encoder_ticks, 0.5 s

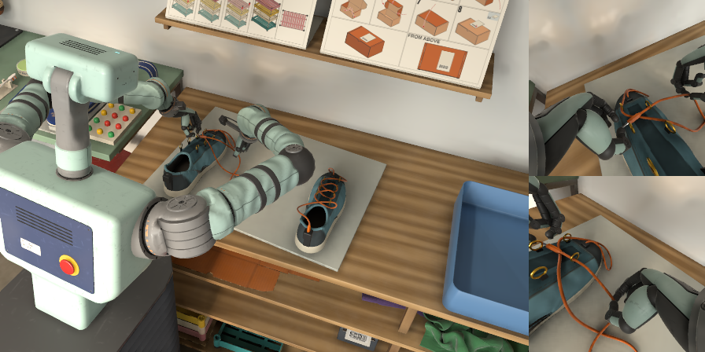R joints 91 46 -85 78 102 -60 75, 614 -81 49, -34 27 -90, 94 6 -33, 0, tips 15 31 91, 16 43 92, 5 37 56. L joints 80 48 -70 88 83 -59 91, 615 64 70, -18 -47 -87, -98 -3 21, 6, tips 15 -26 91, 15 -53 92, 5 -36 63. Torso joints 167. Base. Camera -445 -619 1123, 66 28 -70, 43 -90 5
3089,2566,1077,2932,3205,1364,2898,0,15,31,91,16,43,92,5,37,56,2962,2599,1255,3050,2990,1378,3082,6,15,-26,91,15,-53,92,5,-36,63,167,0,0,2048

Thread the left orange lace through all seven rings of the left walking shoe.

3089,2566,1077,2932,3205,1364,2898,0,15,35,89,16,39,90,5,37,56,2952,2594,1259,3047,2985,1394,3082,5,14,-26,90,14,-52,92,5,-36,63,167,0,0,2048
